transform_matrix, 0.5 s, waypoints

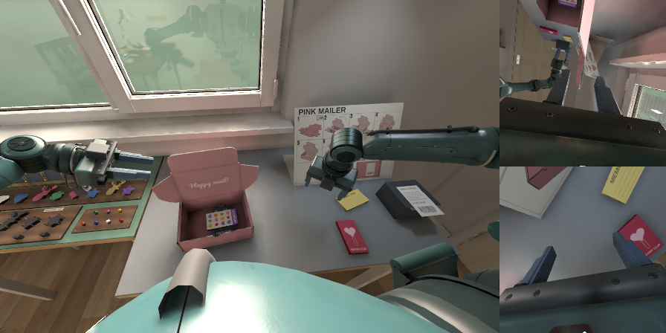R 378 -335 118, 15 -15 -98, -72 -69 0, 92. L 483 153 240, -1 -91 -41, 100 -3 4, 40. Base. Head -15 45. Camera 108 -21 560, 68 -18 -71, -26 -97 0
right matrix: 0.675 -0.723 0.149 0.378 -0.707 -0.691 -0.149 -0.335 0.211 -0.005 -0.977 0.118; gripper: 0.092
left matrix: 0.047 0.999 -0.011 0.483 0.409 -0.029 -0.912 0.153 -0.911 0.039 -0.410 0.240; gripper: 0.040
base: 0.000 0.000 0.000
head: -0.261 0.783

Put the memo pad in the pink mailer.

right matrix: 0.166 -0.985 0.034 0.371 -0.963 -0.170 -0.209 -0.483 0.212 0.002 -0.977 0.086; gripper: 0.085
left matrix: 0.047 0.999 -0.011 0.483 0.410 -0.030 -0.912 0.153 -0.911 0.039 -0.410 0.241
